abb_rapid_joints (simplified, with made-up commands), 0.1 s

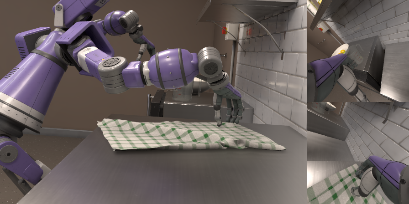R joints -17 69 75 63 97 -77 -50, 300 -708 930, 7 0 -100, 100 2 7, 38, tips 15 20 124, 22 73 126, 4 73 125, -13 74 121. L joints 140 8 -82 101 73 -99 91, 475 -96 1074, 0 0 -100, -100 0 0, 96, tips 15 12 123, 21 -106 124, 4 -106 125, -13 -107 122. Torso joints 358. Camera -613 -1390 1144, 66 74 -15, 75 -66 6
T_ROB_R: MoveAbsJ [-17.4,68.8,74.8,63.0,97.3,-76.9,-50.0], v10, fine, tool0;
T_ROB_R: g_MoveTo 37.6;
T_ROB_R: Set_thumb [14.8,20.5,124.3];
T_ROB_R: Set_index [21.5,73.3,125.6];
T_ROB_R: Set_middle [4.0,73.0,125.3];
T_ROB_R: Set_ring [-12.9,73.8,121.3];
T_ROB_L: MoveAbsJ [140.4,7.7,-81.9,101.1,73.4,-98.7,91.0], v10, fine, tool0;
T_ROB_L: g_MoveTo 96.0;
T_ROB_L: Set_thumb [15.1,12.0,123.1];
T_ROB_L: Set_index [21.1,-105.7,124.2];
T_ROB_L: Set_middle [4.0,-106.2,125.3];
T_ROB_L: Set_ring [-12.5,-106.9,121.6];
Set_torso [358.2];

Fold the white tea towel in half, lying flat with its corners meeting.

T_ROB_R: MoveAbsJ [-17.0,68.9,73.8,62.7,97.6,-76.3,-50.3], v40, fine, tool0;
T_ROB_R: g_MoveTo 37.7;
T_ROB_R: Set_thumb [15.0,20.5,124.3];
T_ROB_R: Set_index [21.5,73.4,125.6];
T_ROB_R: Set_middle [3.4,73.1,126.0];
T_ROB_R: Set_ring [-12.8,74.1,121.6];
T_ROB_L: MoveAbsJ [140.4,7.6,-81.9,101.0,73.4,-98.6,90.9], v10, fine, tool0;
